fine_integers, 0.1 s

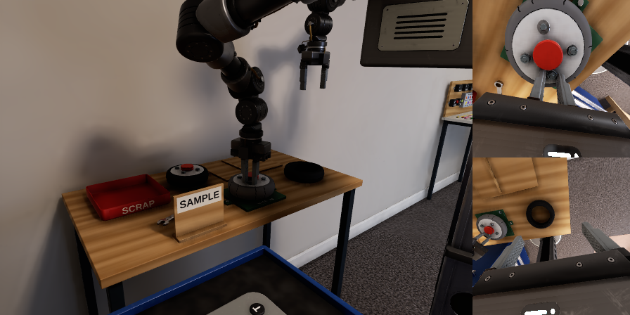R 440 -300 1170, 0 0 -100, -19 -98 0, 110. L 443 79 913, 0 0 -100, -99 -15 0, 21. Base. Camera -58 769 1255, 60 -74 -30, -78 -63 1
44023,-29984,117020,-31258,2954,12,11000,44340,7890,91346,-23819,20474,-42,2124,0,0,0

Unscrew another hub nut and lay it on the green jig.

44037,-29991,117009,-31259,2955,16,11000,44365,7875,91428,-23821,20473,-43,24,5,0,1
